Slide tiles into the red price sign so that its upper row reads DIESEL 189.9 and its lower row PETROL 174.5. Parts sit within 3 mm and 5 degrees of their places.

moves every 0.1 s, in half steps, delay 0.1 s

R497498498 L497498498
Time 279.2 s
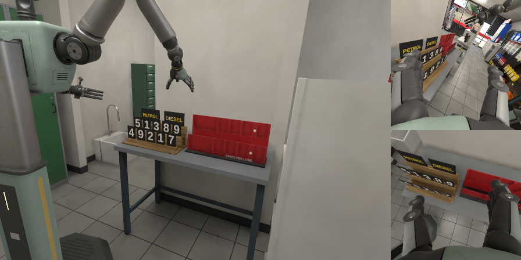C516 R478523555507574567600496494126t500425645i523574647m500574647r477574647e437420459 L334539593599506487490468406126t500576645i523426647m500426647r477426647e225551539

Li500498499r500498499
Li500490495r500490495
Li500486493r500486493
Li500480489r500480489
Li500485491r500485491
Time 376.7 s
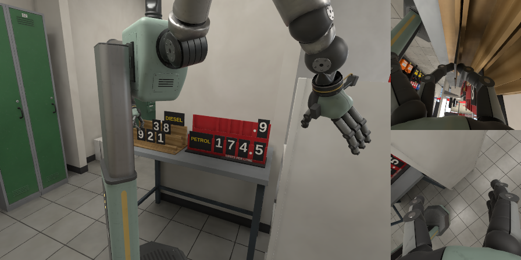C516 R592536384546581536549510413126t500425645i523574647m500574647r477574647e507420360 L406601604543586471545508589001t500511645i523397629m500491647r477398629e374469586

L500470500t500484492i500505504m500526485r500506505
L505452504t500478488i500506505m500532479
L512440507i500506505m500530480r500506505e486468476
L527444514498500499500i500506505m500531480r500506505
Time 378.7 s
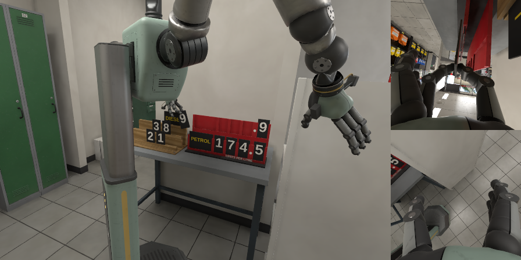C516 R592536384546581536549510413126t500425645i523574647m500574647r477574647e507420360 L482564587566563460548506588000t500509644i523422645m500494645r477415643e375472588

L596468469498500493500
L595470470498500493500
L598468470
L593468469498500496500
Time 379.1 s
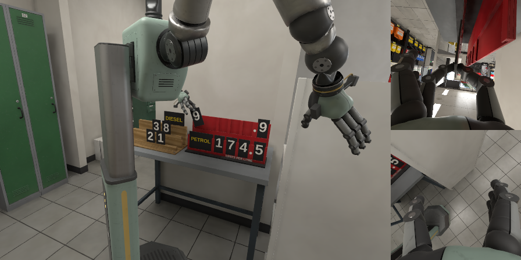C516 R592536384546581536549510413126t500425645i523574647m500574647r477574647e507420360 L503558580569559459548505588000t500509644i523422645m500494645r477415643e384479595

L594466467498500493500
L596468469498500493500
L597468467
L596468469502500501500
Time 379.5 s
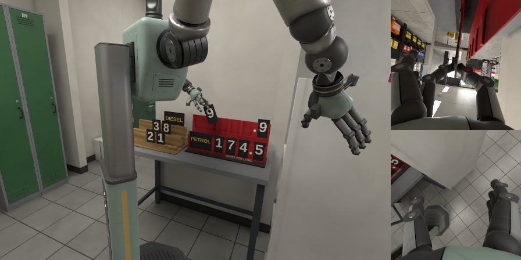C516 R592536384546581536549510413126t500425645i523574647m500574647r477574647e507420360 L525551573571556457548505587000t500509644i523422645m500494645r477415643e398486602

L595466470503498505500e597516526
L598464470504498511500
L599464468507500513500
L596466469507500513500
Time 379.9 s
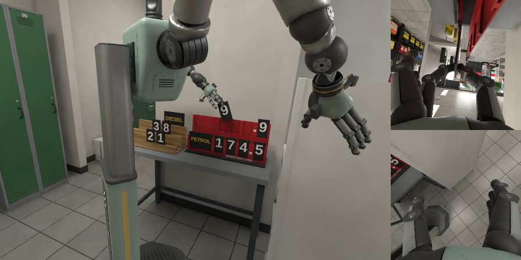C516 R592536384546581536549510413126t500425645i523574647m500574647r477574647e506420360 L547543567568561459547506588000t500509644i523422645m500494645r477415643e420490607

L596468472506500512500
L591472478504500508500
L586478484502500504500
L571490495502498501500
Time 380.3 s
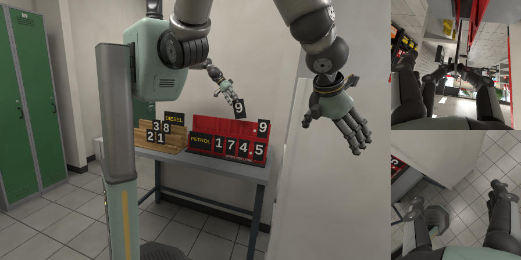C516 R592536384546581536549510413126t500425645i523574647m500574647r477574647e506420360 L568538561562568461547507588000t500509644i523422645m500494645r477415643e447489607

L555498505e558492485
L534506512
L519508515
L504506511
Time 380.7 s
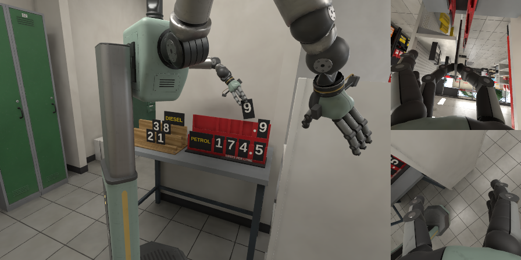C516 R592536383546581536549510413126t500425645i523574647m500574647r477574647e506420360 L580538562562568462547507588000t500509644i523422645m500494645r477415643e460487604

hold
hold
hold
hold
Lt500479488m500530481
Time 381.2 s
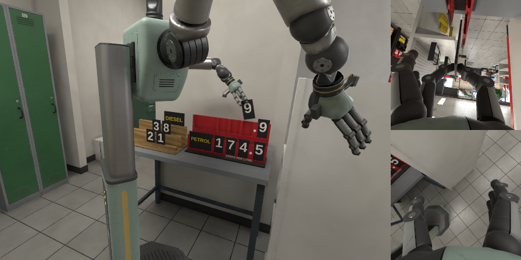C516 R592536383546581536549510413126t500425645i523574647m500574647r477574647e506420360 L580539563563568462547507588000t500509644i523422645m500494645r477415643e461488603

hold
L496498502
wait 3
L498510506
L501520511500500497500
L503522515
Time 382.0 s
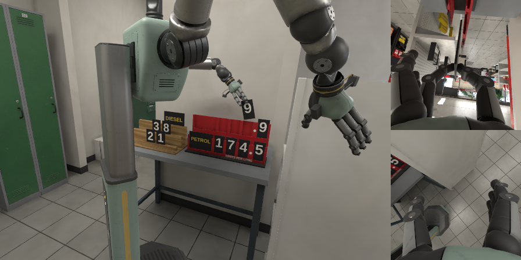C516 R592536383546581536549510413126t500425645i523574647m500574647r477574647e506420360 L580539564563568462546506588000t500509644i523422645m500494645r477415643e461488603

L500514516500500500500
L494506513505500507500
L492500507508500516500
L507496495511500524500
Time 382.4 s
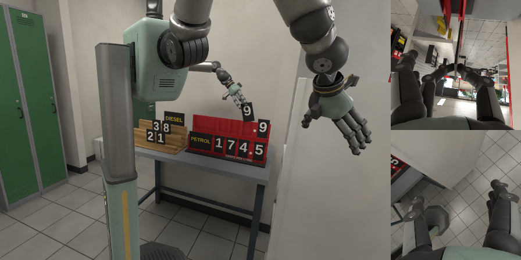C516 R592536384546581536549510413126t500425645i523574647m500574647r477574647e506420360 L581544567562569463547506588000t500509644i523422645m500494645r477415643e461489603

L520500488513500528500
L524510486510500526500
L519526489508500519500
L512548491505500509500
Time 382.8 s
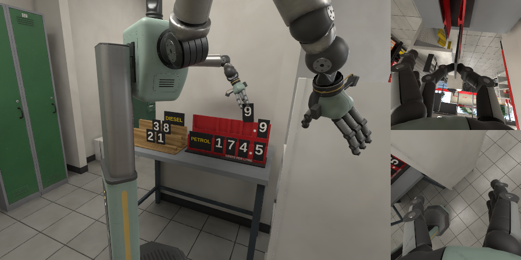C516 R592536383546581536549510413126t500425645i523574647m500574647r477574647e506420360 L584545565547582468546508589000t500509644i523422645m500494645r477415643e476483597

L505564494
L498572499500500500500
L497566500
L498550499
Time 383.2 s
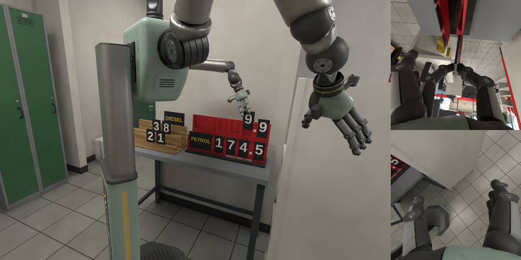C516 R592536384546581536549510413126t500425645i523574647m500574647r477574647e506420360 L586558564543585470545508589000t500509644i523422645m500494645r477415643e481487593

L498532499
L497512500
hold
hold
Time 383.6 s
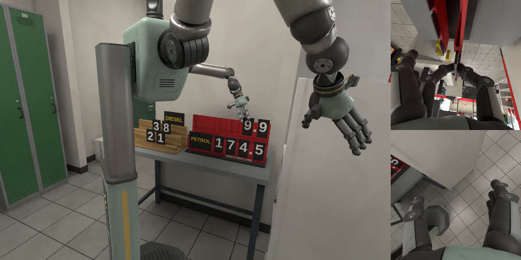C516 R592536383546581536549511413126t500425645i523574647m500574647r477574647e506420360 L587566563543585470545508589000t500509644i523422645m500494645r477415643e482491592

hold
L497498500t500484491m500524487
Lt500494498m500509497
Lt500501500m500501500
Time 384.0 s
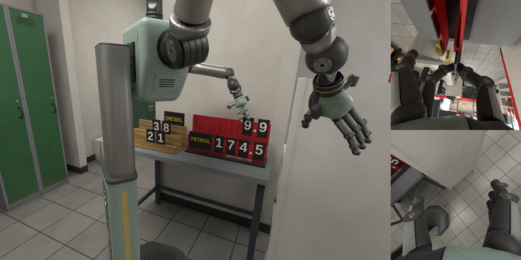C516 R592536384546581536549510413126t500425645i523574647m500574647r477574647e506420360 L587566564543585470545508589000t500509644i523422645m500494645r477415643e482492592

Lm500500499
Lt500501499m500500499
Lm500500499
Lt500503500i500498499m500497500r500499499
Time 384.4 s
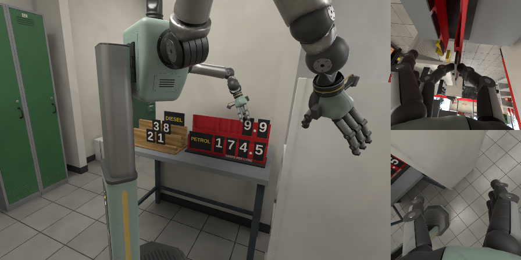C516 R592536383546581536549510413126t500425645i523574647m500574647r477574647e506420360 L587566564543585470545508589002t500511644i523422645m500492646r477415643e482491592

Lt500507500i500491496m500492500r500493496
Lt500508501i500487493m500491501r500490493
Lt500505501i500486492m500494501r500489493
L497496500i500487491r500491493
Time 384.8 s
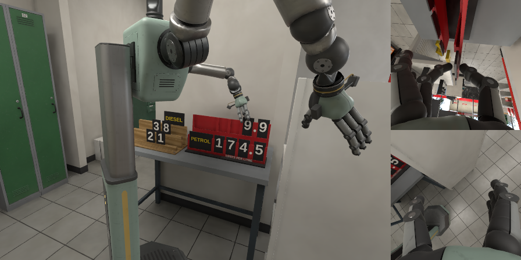C516 R592536383546581536549510413126t500425645i523574647m500574647r477574647e506420360 L587566564543585470545508589015t500517644i523412640m500484646r477408638e482492592

L494486501i500489492r500491493
L488474503i500492493
L474466507i500495496
L457466512r500498498e466480524
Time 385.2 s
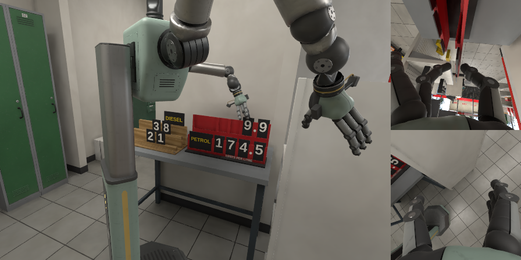C516 R592536383546581536549511413126t500425645i523574647m500574647r477574647e506420360 L585562564544585470545508589017t500518645i523400631m500483647r477399630e481490593

L433476521498500499500i500498499e439486536
L411488529497500495500
L398500532494500488500r500498498
L396508532490502480500
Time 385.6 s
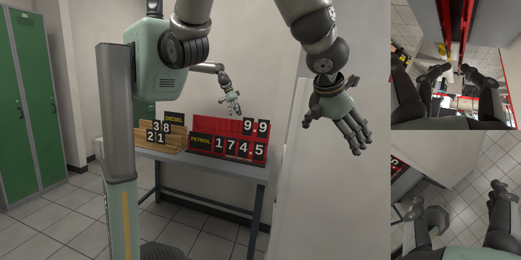C516 R592536383546581536549511414126t500425645i523574647m500574647r477574647e506420360 L570558569546583469545508589017t500518645i523397629m500483647r477399631e466488601

L394512531488502473500
L394514531487500472500
L395514527488500473500
L393514523490500477500
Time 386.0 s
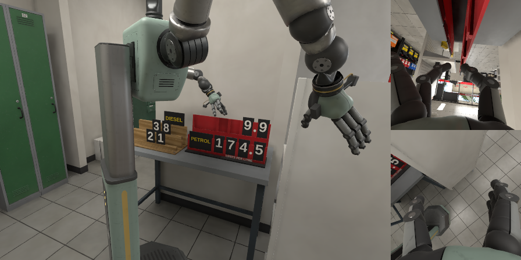C516 R592536384546581536549510413126t500425645i523574647m500574647r477574647e506420360 L547561576561570463547506588017t500518645i523397629m500483647r477399631e434493608

L395512519491500485500
L397512518495500493500
L397514521
L396514522
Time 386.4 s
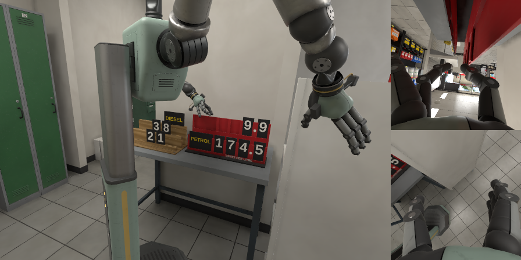C516 R592536384546581536549510413126t500425645i523574647m500574647r477574647e507420360 L524564580567562460547505588017t500518645i523397629m500483647r477399631e407490605

L396516525498502499500
L398518526
L398518529500500503500
L398518529504500508500e448474469
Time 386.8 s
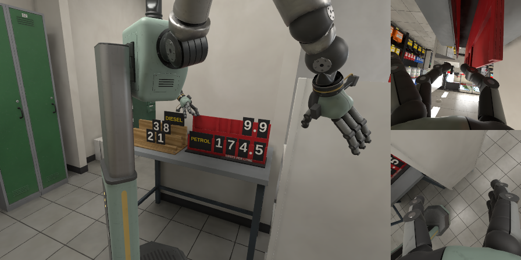C516 R592536384546581536549510413126t500425645i523574647m500574647r477574647e507420360 L502568586567562460548505588017t500518645i523397629m500483647r477399631e391483599

L401516532506500515500
L402516534508500522500
L404516534512500527500
L404516534512500527500
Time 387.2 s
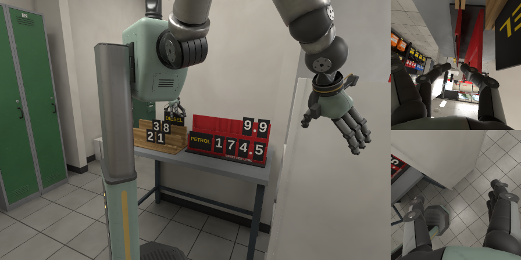C516 R592536384546581536549510413126t500425645i523574647m500574647r477574647e506420360 L480572594559572464546507588017t500518645i523397629m500483647r477399631e381477592

L406520533509502525500
L408524532507502521500
L422530528506500512500
L441534520e492500494
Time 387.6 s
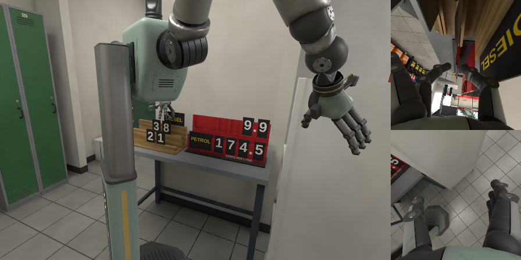C516 R592536384546581536549510413126t500425645i523574647m500574647r477574647e507420360 L460577602546583469546508589017t500518645i523397629m500483647r477399631e376472588

L459534513
L475530509
L485526503
L493522499
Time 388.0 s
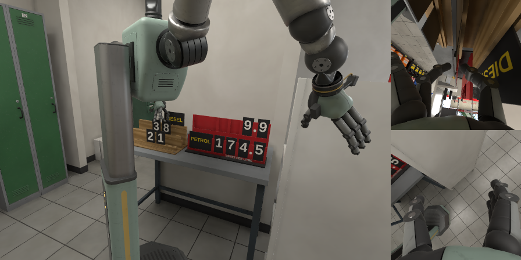C516 R592536384546581536549510413126t500425645i523574647m500574647r477574647e507420360 L452585605545584469545508589017t500518645i523397629m500483647r477399631e376472588

L498512499
hold
hold
hold
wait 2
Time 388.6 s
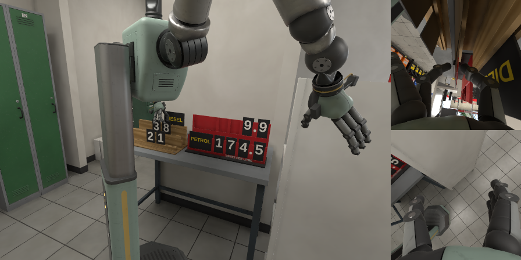C516 R592536384546581536549510413126t500425645i523574647m500574647r477574647e507420360 L451587605545584469545508589017t500518645i523397629m500483647r477399631e377473589

L500498497
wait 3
L501500498t500497500m500504500r500498498
Lt500495500m500505500
Lm500505500
Lt500495500m500506500
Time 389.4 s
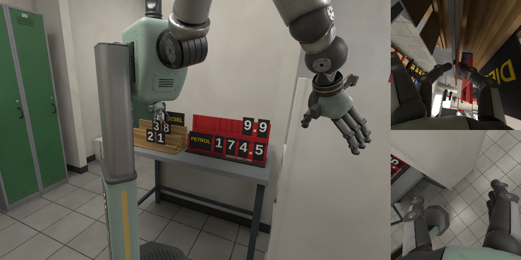C516 R592536384546581536549510413126t500425645i523574647m500574647r477574647e507420360 L452587604545584469545508589013t500517645i523397629m500486647r477400631e377473589

Lt500495500m500505500
Lt500495500m500506500
Lt500495500m500506500
Lt500499500m500502499
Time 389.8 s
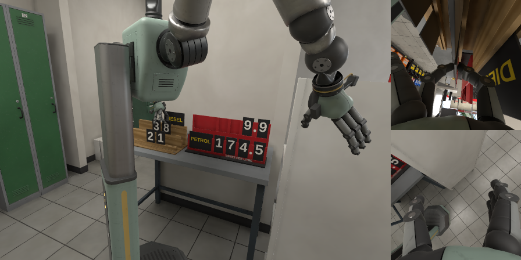C516 R592536384546581536549510413126t500425645i523574647m500574647r477574647e507420360 L452587604545584469545508589002t500511645i523397629m500491647r477400631e377473589

Lt500492496i500502501m500514492r500499499
L498496499t500483491i500504504m500527484r500502502
L500484497t500477486i500506505m500534477r500505504
L502470497t500478487i500506505m500532478r500507505
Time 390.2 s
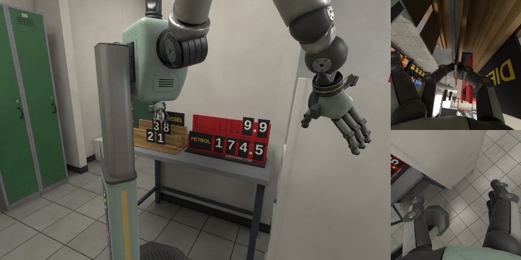C516 R592536384546581536549510413126t500425645i523574647m500574647r477574647e507420360 L452587604545584469545508589000t500509644i523400632m500494646r477401633e377473589

L509454495i500506505m500533479r500507505
L519442492t500479488i500506505m500533478r500507505
L540440485498500499500i500507505r500507504
L559442477497500495500i500505503r500506504
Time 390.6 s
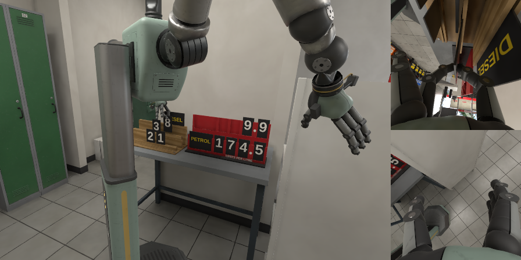C516 R592536384546581536549510413126t500425645i523574647m500574647r477574647e507420360 L455576603545584470545508589000t500509644i523407637m500494646r477410639e375470586

L578450472494500488500
L589460471492500481500i500503502r500505503
L592468468492500478500i500505503r500502501
L592470468490500477500e516530518
